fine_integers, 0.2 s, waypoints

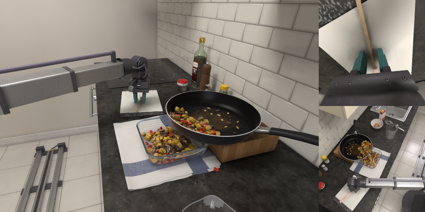R 748 326 25, -2 -4 -100, -93 38 0, 30. Camera 570 -540 458, 27 84 -47, 95 -30 1
74838,32552,2504,17340,-25728,333,2970

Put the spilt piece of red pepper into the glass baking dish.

74839,32554,4499,17341,-25730,331,2970
